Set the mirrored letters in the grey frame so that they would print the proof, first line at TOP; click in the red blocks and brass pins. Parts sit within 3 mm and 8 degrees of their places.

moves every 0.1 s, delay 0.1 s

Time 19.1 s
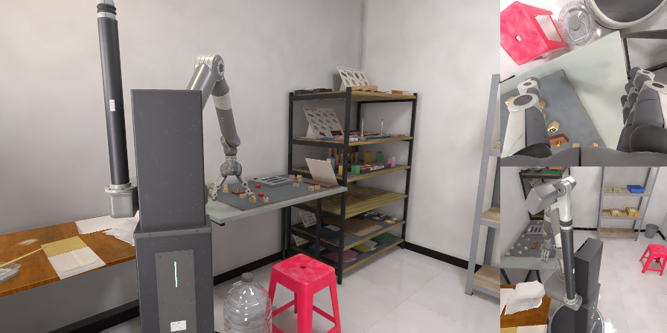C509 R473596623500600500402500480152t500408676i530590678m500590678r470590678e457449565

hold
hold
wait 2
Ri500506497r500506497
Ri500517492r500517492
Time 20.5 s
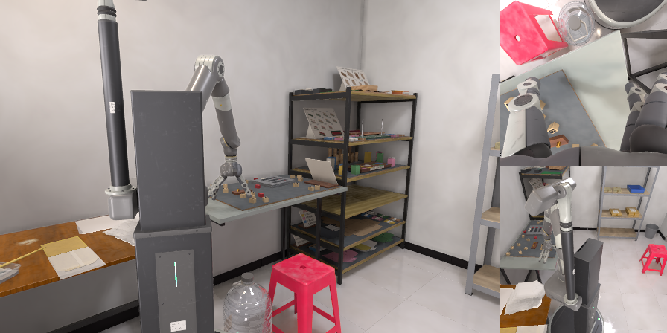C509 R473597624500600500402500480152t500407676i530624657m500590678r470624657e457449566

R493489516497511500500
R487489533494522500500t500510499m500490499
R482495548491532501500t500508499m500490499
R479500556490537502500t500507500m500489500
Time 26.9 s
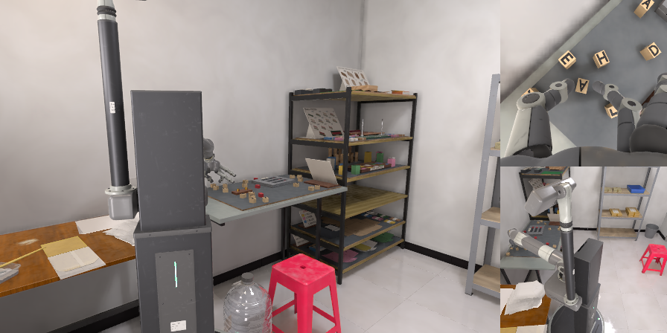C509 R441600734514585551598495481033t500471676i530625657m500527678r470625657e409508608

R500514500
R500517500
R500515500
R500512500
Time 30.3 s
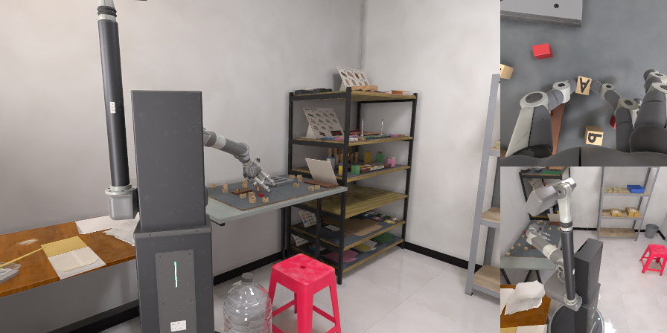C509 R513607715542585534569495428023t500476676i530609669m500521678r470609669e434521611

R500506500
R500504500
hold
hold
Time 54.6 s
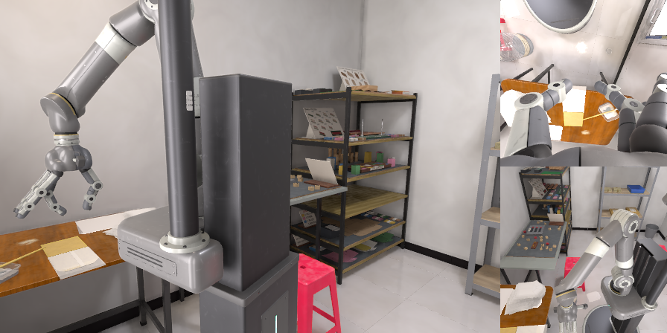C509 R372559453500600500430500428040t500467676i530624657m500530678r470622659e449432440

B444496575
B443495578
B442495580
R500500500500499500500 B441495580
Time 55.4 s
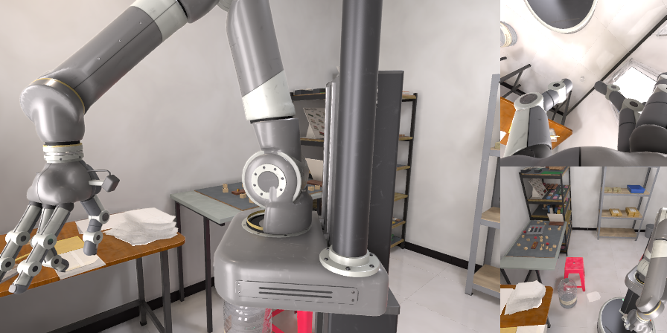C509 R418559379500600500474500403040t500467676i530624657m500530678r470622659e491432405

B440495580
B440495579
B441495579
B441495578
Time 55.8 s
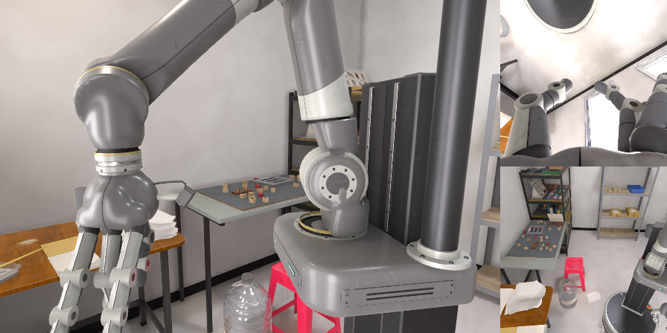C509 R456559352500600500501500400040t500467676i530624657m500530678r470622659e519432396

B442495576
B444495574
B445496571
B447496568
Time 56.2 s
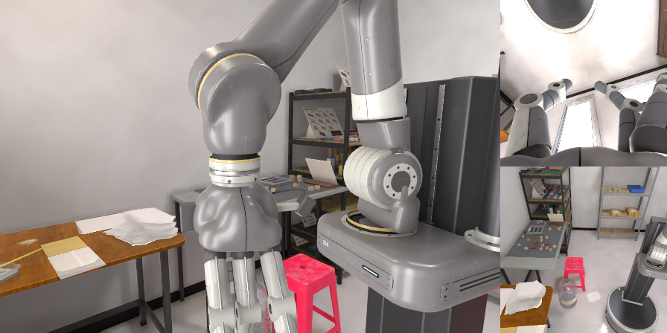C509 R496559336500600500525500403040t500467676i530624657m500530678r470622659e547432394

B449496567
B451496564
B452497560
R499499501 B455497556
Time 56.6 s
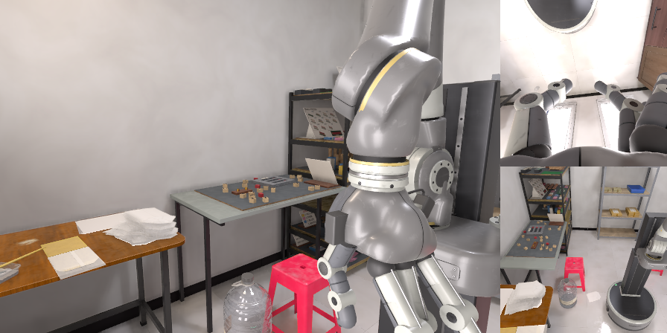C509 R535559331500600500546500411040t500467676i530624657m500530678r470622659e571432399

B458497554
R499500500 B461498550
B463498544
B466499541
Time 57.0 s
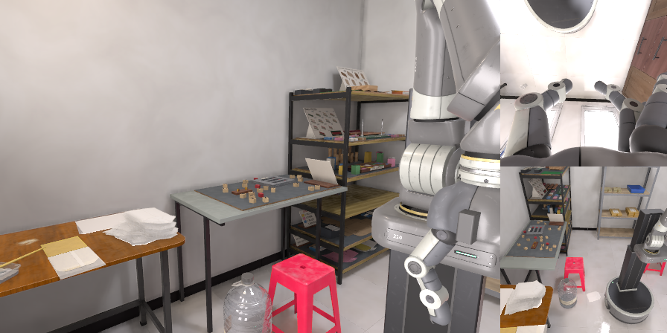C509 R566559333500600500561500421040t500467676i530624657m500530678r470622659e591432407

B469499537
B473499534
B476499529
R499500500 B479500524
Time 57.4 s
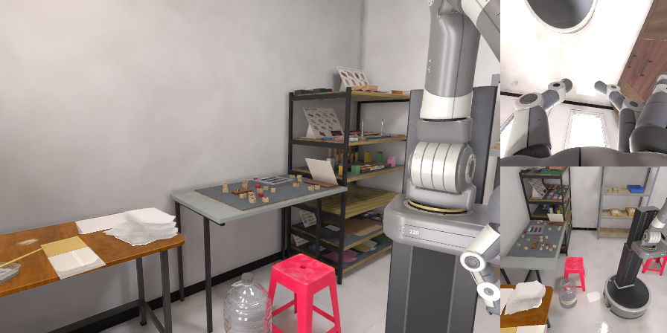C509 R588559338500600500571500430040t500467676i530624657m500530678r470622659e603432415

B483500519
B486500517
R499500500500501500500 B490500514
R499500500 B493500510
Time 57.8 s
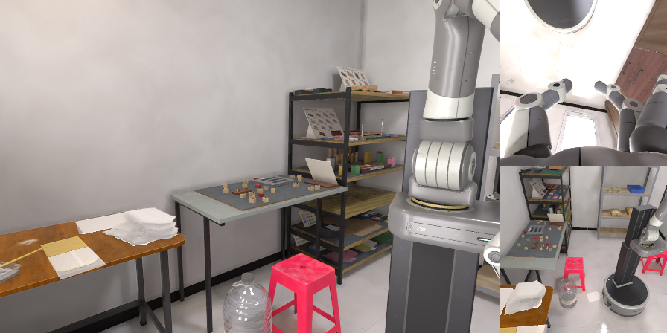C509 R598559342500600500575500434040t500467676i530624657m500530678r470622659e610432421

B497500506
B497500503
B491500503
B481500502
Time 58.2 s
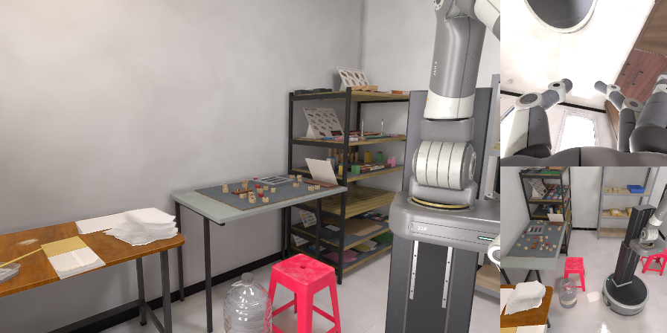C509 R600559343500600500575500434040t500467676i530624657m500530678r470622659e612432423

B471500499
B463500496
B456500495
B450501496
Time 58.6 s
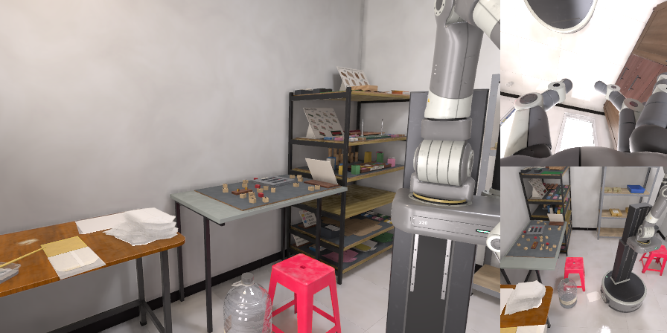C509 R608559355500600500576500435040t500467676i530624657m500530678r470622659e618432433

B444501496
B439501498
B435501499
B434501499
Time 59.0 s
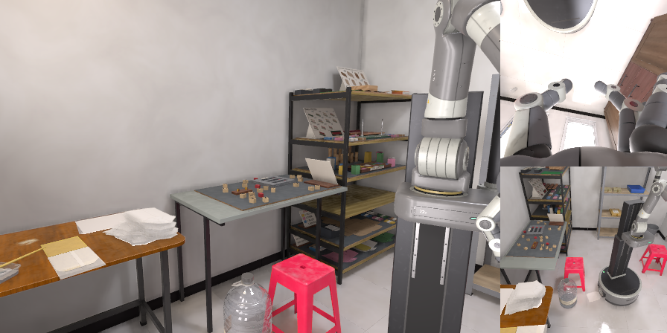C509 R621559378500600500576500434040t500467676i530624657m500530678r470622659e630432454

B433501500
B432501501
B433500502
B437500502
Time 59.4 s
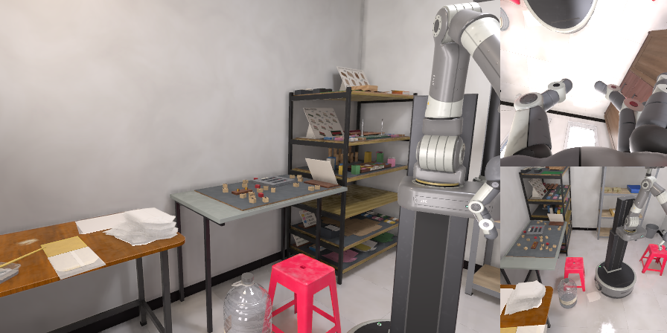C509 R636559404500600500575500434040t500467676i530624657m500530678r470622659e646432480

B441500500
B445501500
B451500501
B458500502
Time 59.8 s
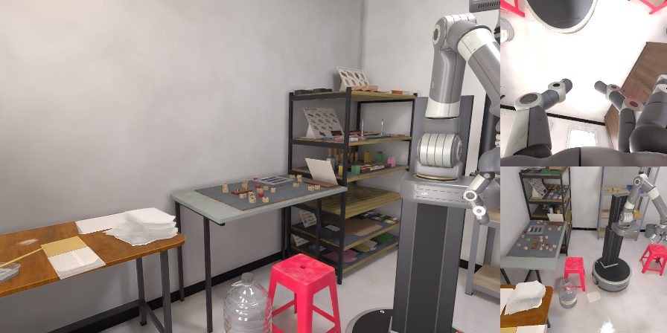C509 R650559426500600500575500434040t500467676i530624657m500530678r470622659e660432503

B466500501
B474500500
B483500500
B492500500
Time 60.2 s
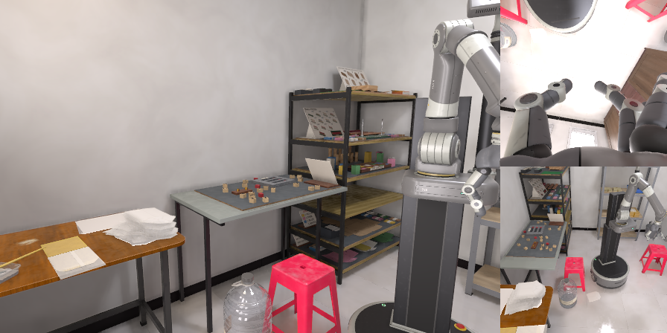C509 R657559438500600500576500435040t500467676i530624657m500530678r470622659e668432516

B497500497
B495500489
B489501478
B484501467
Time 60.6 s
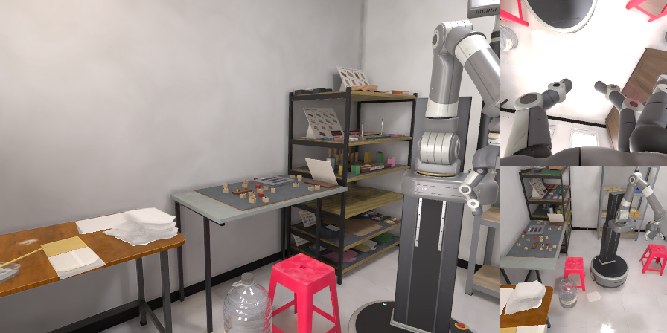C509 R656559440500600500574500433040t500467676i530624657m500530678r470622659e669432519

B479501458
B475501450
R500500501 B471502442
B468502435
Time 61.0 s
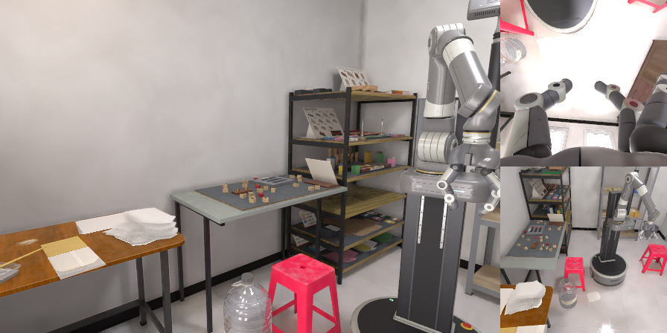C509 R646559456500600500562500421040t500467676i530624657m500530678r470622659e671432532

R499500501 B465503431
B463503427
B462503425
B462503424
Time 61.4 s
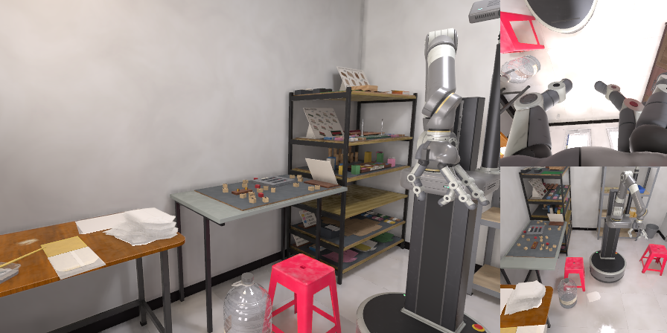C509 R637559477500600500545500411040t500467676i530624657m500530678r470622659e676432544

B462503424
B463503426
B464503429
B467503434
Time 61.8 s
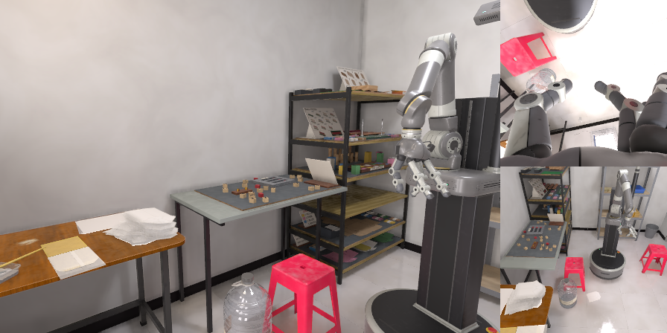C509 R632559504500600500523500403040t500467676i530624657m500530678r470622659e686432560

B470502440
B474502448
R500500499 B477502455
B482501464
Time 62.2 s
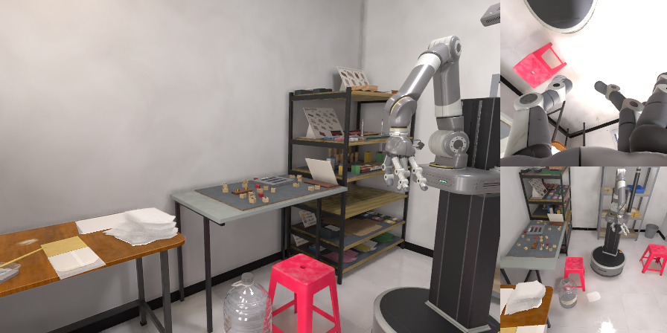C509 R632559525500600500505500400040t500467676i530624657m500530678r470622659e697432571

B487501475
B492501483
R500500499 B497501491
B500501494
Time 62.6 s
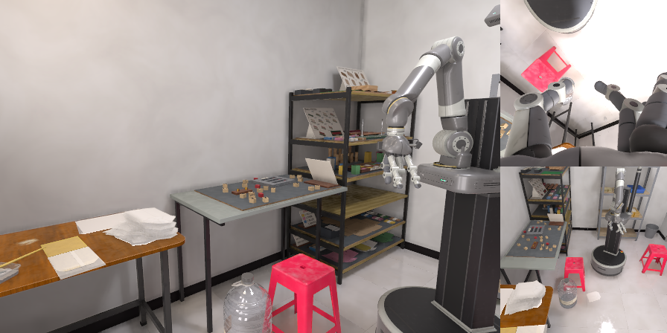C509 R634559533500600500498500400040t500467676i530624657m500530678r470622659e702432575

B501501490
B501501483
B501501477
B501501472
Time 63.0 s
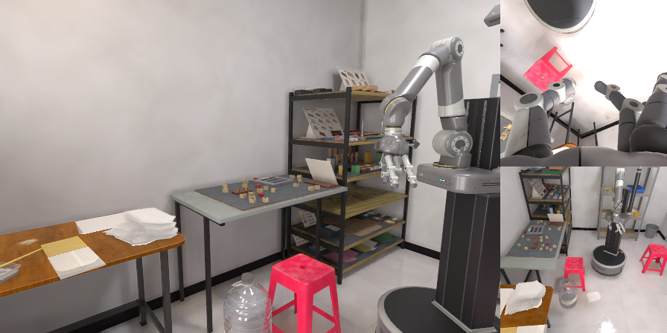C509 R632559536500600500495500400040t500467676i530624657m500530678r470622659e702432575

B502501468
R500500501 B502501463
B503501457
B503501452
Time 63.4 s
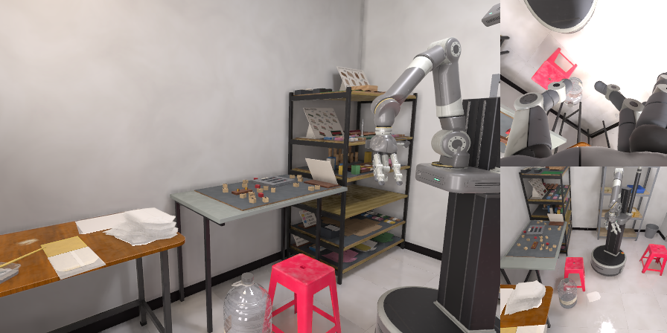C509 R628559547500600500484500401040t500467676i530624657m500530678r470622659e701432578

B503501447
B503501443
R500500501 B504501440
B504501436
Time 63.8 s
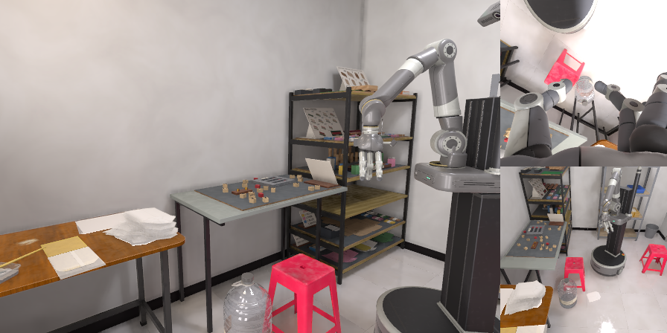C509 R622559568500600500466500406040t500467676i530624657m500530678r470622659e700432586

B505501431
B505501427
B505501423
B505501421
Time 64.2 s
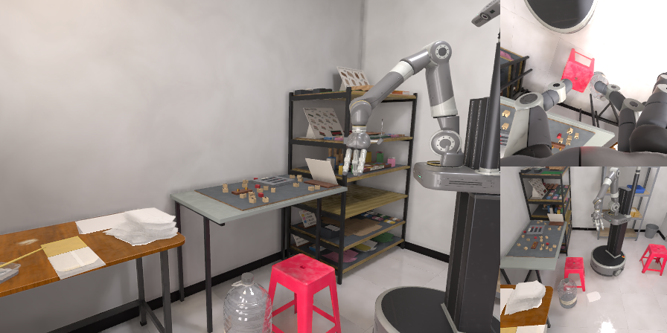C509 R620559589500600500449500414040t500467676i530624657m500530678r470622659e699432591

B505501419
B505501417
B506501415
B506501414
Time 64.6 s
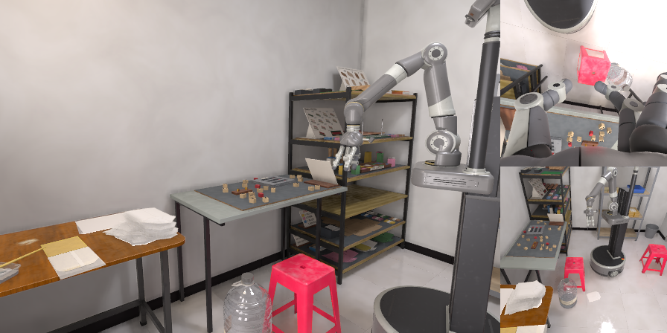C509 R623559617500600500430500429040t500467676i530624657m500530678r470622659e701432599

B506501413
B506501413
B506501414
B506501414
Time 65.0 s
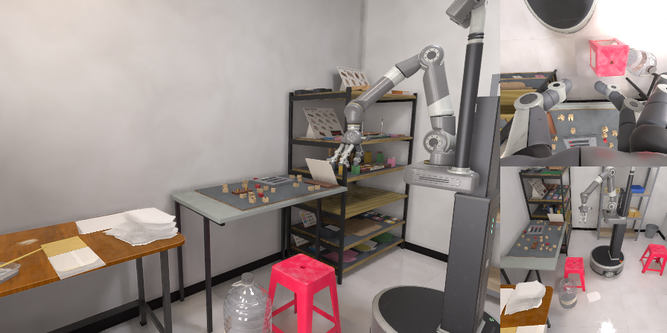C509 R635559645500600500414500450040t500467676i530624657m500530678r470622659e705432608

B506501416
B506501417
B506501419
B506502421
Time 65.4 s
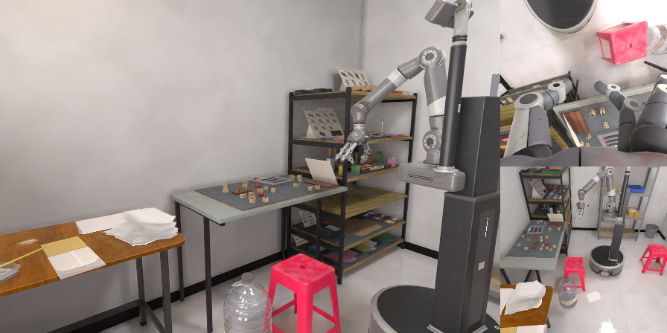C509 R652559668500600500404500473040t500467676i530624657m500530678r470622659e711432614

B505502424
B505502427
B505502431
B504502434
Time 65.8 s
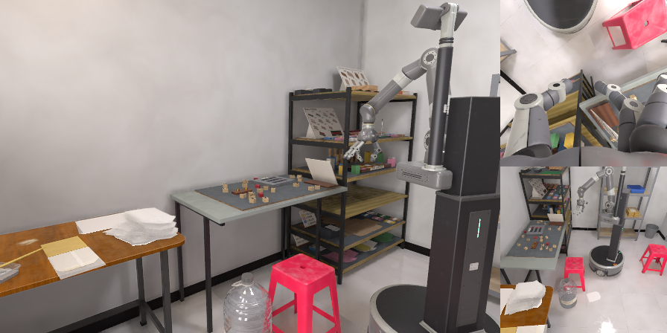C509 R671559684500600500400500495040t500467676i530624657m500530678r470622659e717432619

B504502438
B504502444
B504502448
B503502453
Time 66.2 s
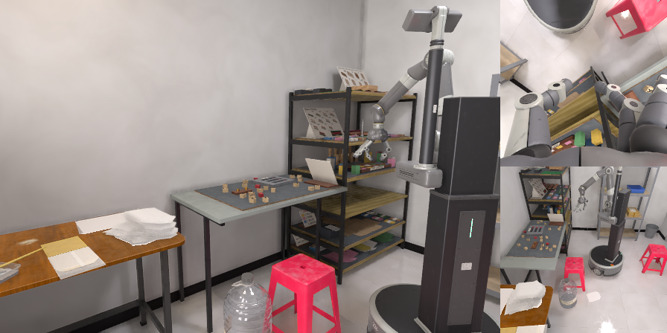C509 R690559694500600500401500513040t500467676i530624657m500530678r470622659e723432622

B502502458
R499500500 B502502464
B502502471
B502502476
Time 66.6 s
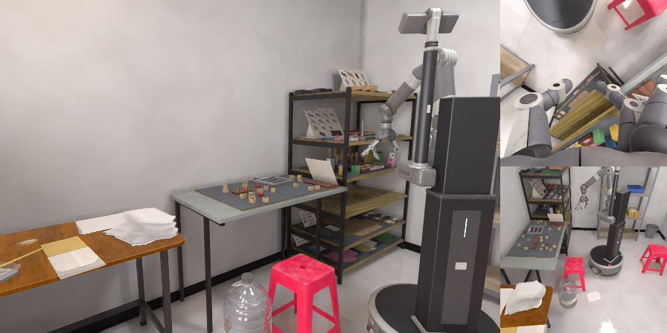C509 R704559699500600500403500526040t500467676i530624657m500530678r470622659e728432623

B501502482
B501502488
B500502495
R499500500
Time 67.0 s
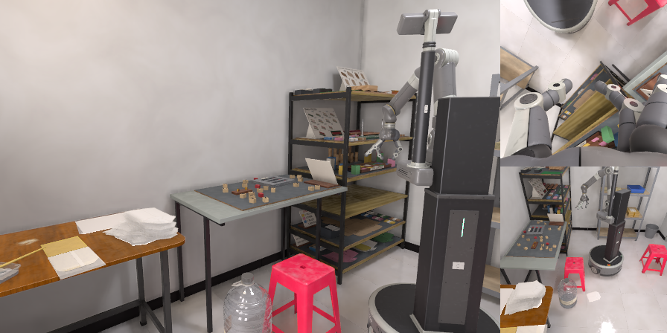C509 R708559701500600500405500530040t500467676i530624657m500530678r470622659e730432624

hold
hold
hold
hold
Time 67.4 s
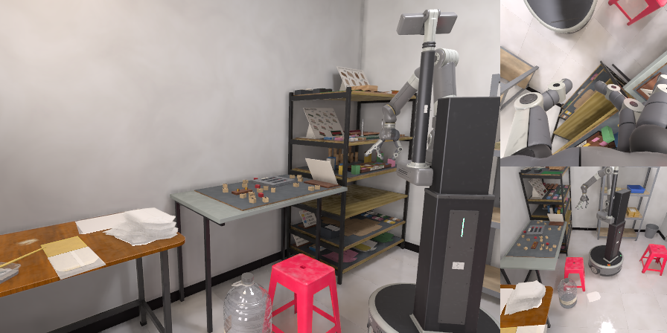C509 R708559701500600500405500530040t500467676i530624657m500530678r470622659e730432623

hold
B503500503
B513500511
B527500521
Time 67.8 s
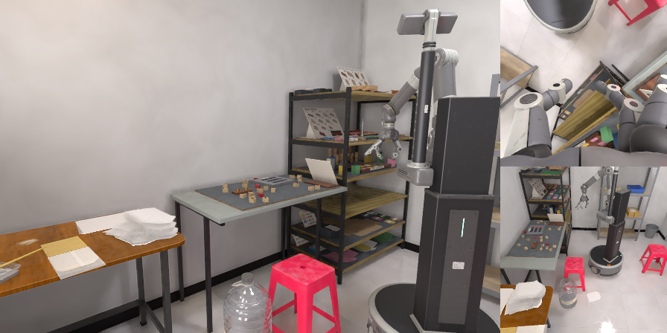C509 R707559701500600500404500528040t500467676i530624657m500530678r470622659e729432624

B540500525
R500501502 B549500531
B556501539
B558501543
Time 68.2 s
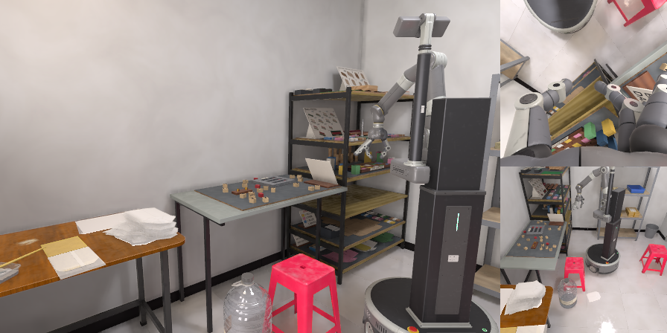C509 R694559717500600500401500517040t500467676i530624657m500530678r470622659e727432640

B557500543
B553500542
B545500538
B533499529
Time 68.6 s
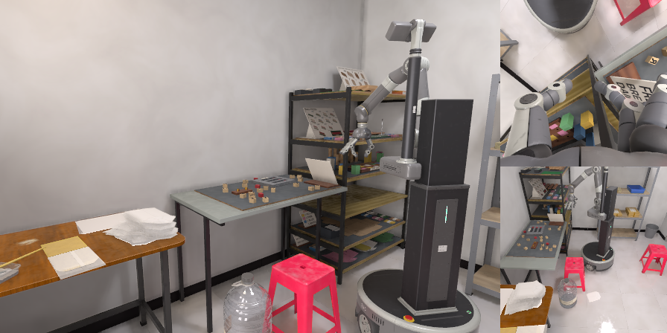C509 R676559738500600500400500501040t500467676i530624657m500530678r470622659e719432670

B520499518
R502499499 B508499509
B503499509
B504499517
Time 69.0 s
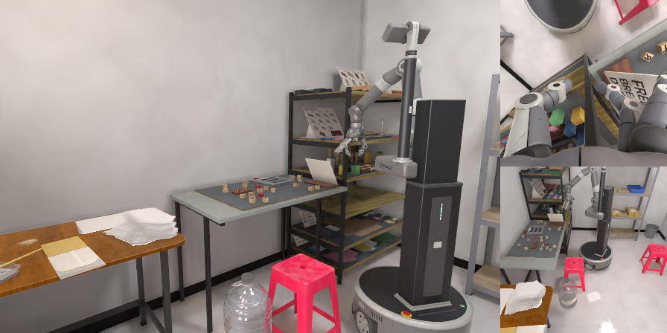C509 R672559741500600500400500498040t500467676i530624657m500530678r470622659e717432675

B508499527
R499500500 B512499536
R499500500 B516499544
B518499552
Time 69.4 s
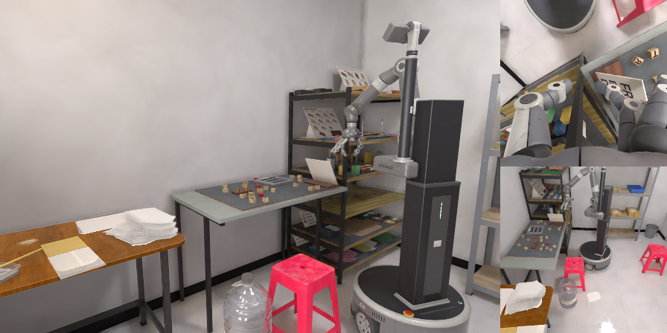C509 R663559740500600500401500490040t500467676i530624657m500530678r470622659e714432677

R499500500 B521500559
B523500566
B525500571
B526501576
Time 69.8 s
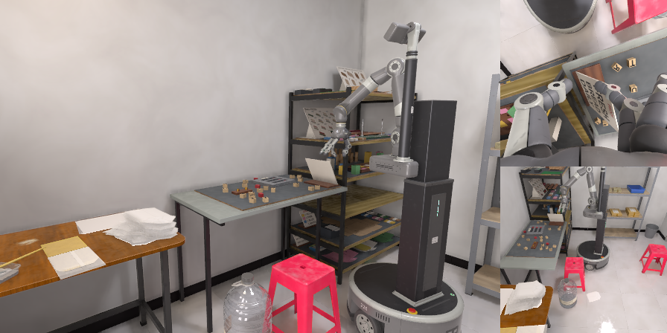C509 R643559737500600500404500472040t500467676i530624657m500530678r470622659e705432684

B528501581
B529501582
B529501583
R500500500 B528502585
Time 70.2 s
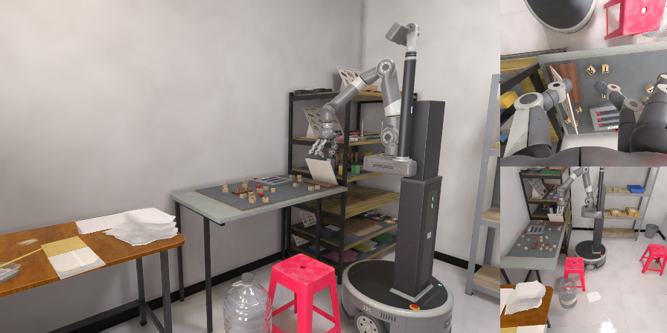C509 R620559727500600500413500450040t500467676i530624657m500530678r470622659e693432690

B528502583
R500500499 B527502578
B526502574
B524502569
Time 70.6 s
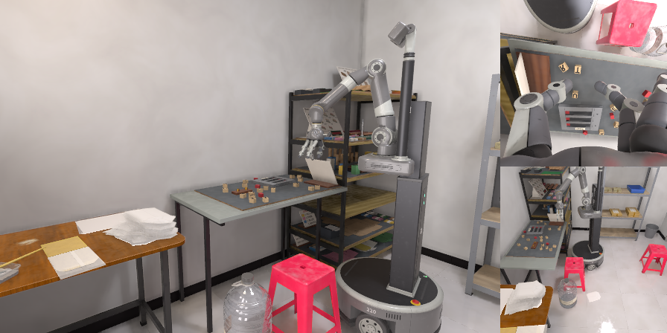C509 R599559711500600500427500431040t500467676i530624657m500530678r470622659e678432693

B521501561
B519501553
B516501546
R500500501 B513501537
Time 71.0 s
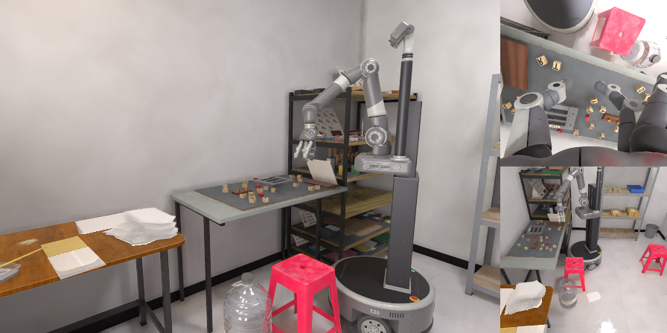C509 R586559696500600500441500419040t500467676i530624657m500530678r470622659e667432692

B510501526
B506501516
R500500501
hold
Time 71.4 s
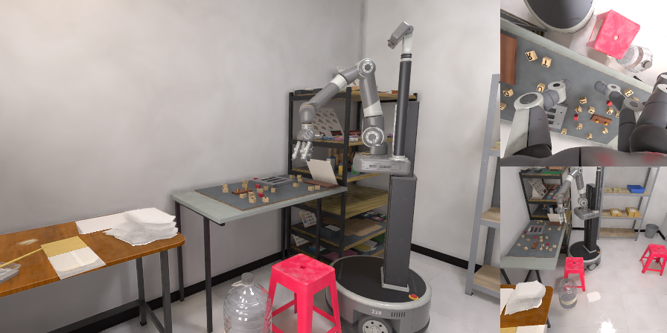C509 R582559690500600500447501415040t500467676i530624657m500530678r470622659e662432691

hold
hold
hold
hold
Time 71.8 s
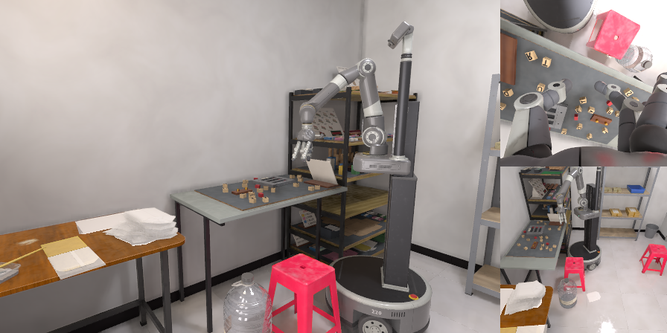C509 R582559690500600500447500415040t500467676i530624657m500530678r470622659e662432691

B504500500
B515500500
B529500500
B536500500
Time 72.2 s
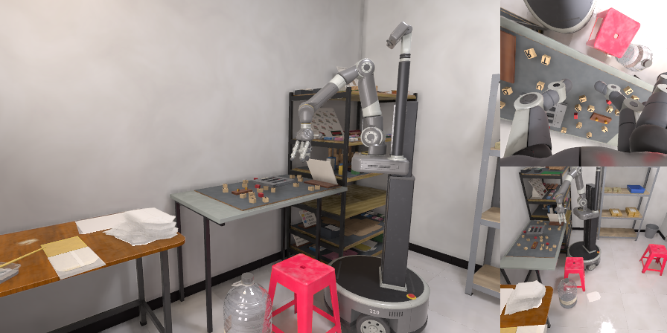C509 R578559691500600500447500415040t500467676i530624657m500530678r470622659e659432692

B532500499
B518500499
hold
hold
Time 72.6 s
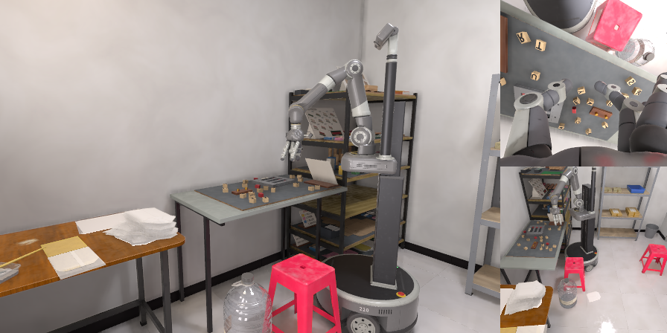C509 R567559696501600500447500415040t500467676i530624657m500530678r470622659e647432697

hold
hold
hold
hold
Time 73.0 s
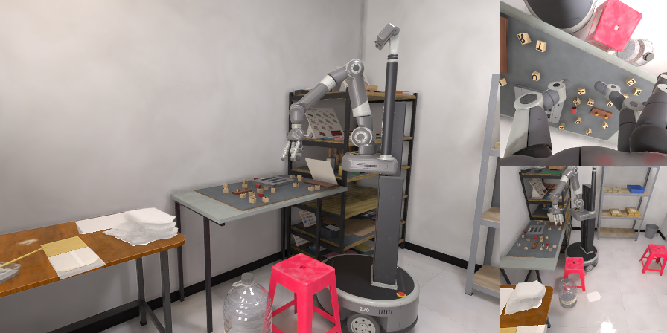C509 R568559696500600500447500415040t500467676i530624657m500530678r470622659e648432697

R497501502500499500500
R491503504500498501500
R478507510501495503500
R464511517502492505500
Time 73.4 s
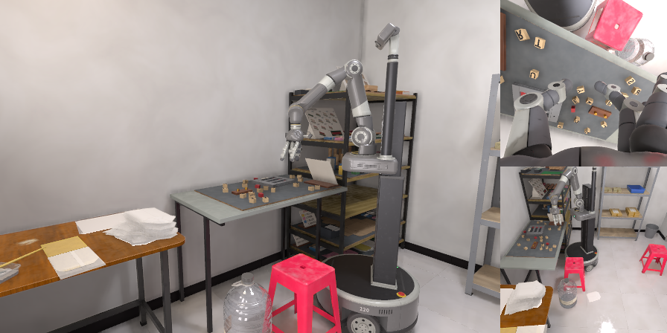C509 R565560697499600500449500414040t500467676i530624657m500530678r470622659e646432698

R453516522502490506500
R447518525502488507500
R445518526502488508500
R445517527502488509500
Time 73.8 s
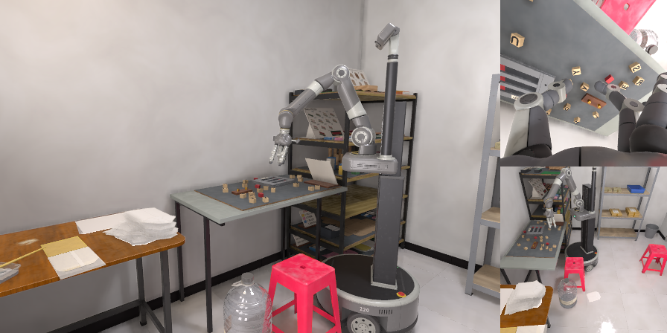C509 R543567707490600502464499407040t500467676i530624657m500530678r470622659e631438708

R445518528502487509500
R445518527502487509500
R445518527501488509500
R445518527500488510500
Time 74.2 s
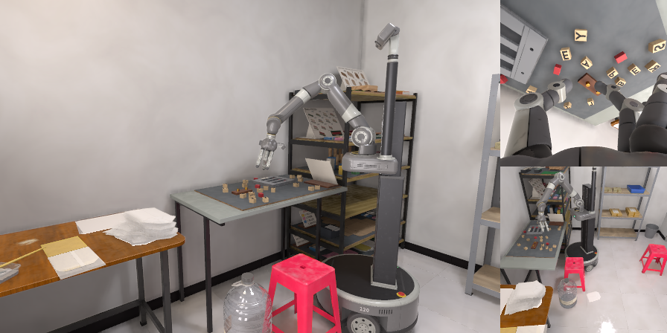C509 R516576721477597501485498401040t500467676i530624657m500530678r470622659e612452722

R445518528500487510500
R444518528500487509500
R444519528499488509500
R444519527499488509500
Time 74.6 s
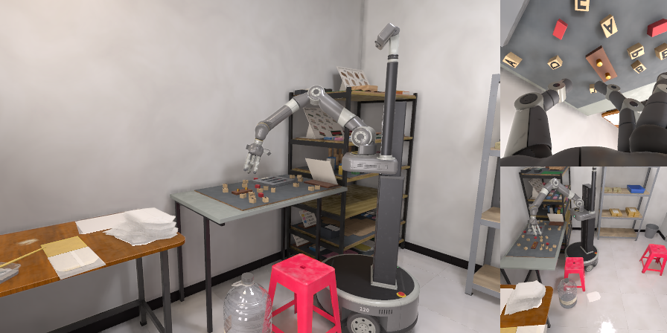C509 R494583731467594496502496400040t500467676i530624657m500530678r470622659e603465732

R447518527499488509500
R449518525498488509500
R456517522498490508500
R463515520499492507500
